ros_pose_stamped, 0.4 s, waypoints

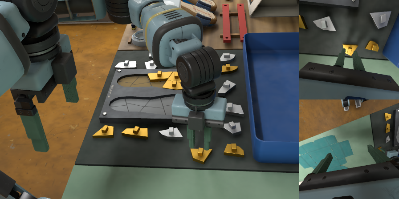R 424 -145 299, 0 0 -100, 0 100 0, 110. L 613 99 44, 0 1 -100, 100 -4 0, 23. Base. Camera 715 -589 695, -23 77 -60, 97 23 -9
right_pose: {position: {x: 0.4241, y: -0.1452, z: 0.2989}, orientation: {x: 0.000, y: -1.000, z: 0.000, w: 0.000}}
right_gripper: {position: 0.1100}
left_pose: {position: {x: 0.6129, y: 0.0993, z: 0.0435}, orientation: {x: -0.720, y: -0.694, z: -0.001, w: 0.003}}
left_gripper: {position: 0.0234}
base: {forward: 0.0000, left: 0.0000, turn_left: 0.000}

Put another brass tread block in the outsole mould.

right_pose: {position: {x: 0.4239, y: -0.1447, z: 0.2989}, orientation: {x: 0.000, y: -1.000, z: 0.000, w: 0.000}}
left_pose: {position: {x: 0.6141, y: 0.0982, z: 0.0248}, orientation: {x: -0.720, y: -0.694, z: -0.002, w: 0.001}}
